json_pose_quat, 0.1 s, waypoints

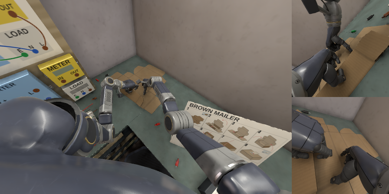R 588 229 16, -11 21 -97, 88 48 0, 59, tips 17 -5 124, 16 95 126, 6 44 74, -10 41 66, -21 40 59. L 527 295 31, 23 -10 -97, -74 63 -24, 9, tips 18 -30 105, 18 -66 108, 6 -43 74, -10 -41 66, -21 -39 60. Base. Head 20 55. Camera 95 26 664, 53 20 -82, 35 -94 0
{"right": {"position": [0.588, 0.229, 0.016], "rotation": [0.104, -0.505, -0.855, -0.063], "gripper": 0.059, "thumb": [0.017, -0.005, 0.124], "index": [0.016, 0.095, 0.126], "middle": [0.006, 0.044, 0.074], "ring": [-0.010, 0.041, 0.066], "little": [-0.021, 0.040, 0.059]}, "left": {"position": [0.527, 0.295, 0.031], "rotation": [0.081, -0.421, 0.898, -0.096], "gripper": 0.009, "thumb": [0.018, -0.030, 0.105], "index": [0.018, -0.066, 0.108], "middle": [0.006, -0.043, 0.074], "ring": [-0.010, -0.041, 0.066], "little": [-0.021, -0.039, 0.060]}, "base": [0.000, 0.000, 0.000], "head": [0.357, 0.968]}

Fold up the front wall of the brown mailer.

{"right": {"position": [0.587, 0.228, 0.012], "rotation": [0.106, -0.508, -0.852, -0.063], "gripper": 0.060, "thumb": [0.016, -0.004, 0.124], "index": [0.015, 0.096, 0.126], "ring": [-0.010, 0.041, 0.067]}, "left": {"position": [0.531, 0.294, 0.021], "rotation": [0.075, -0.415, 0.902, -0.094], "gripper": 0.011, "thumb": [0.011, -0.028, 0.111], "middle": [0.006, -0.043, 0.073], "ring": [-0.010, -0.040, 0.065]}, "head": [0.349, 0.968]}
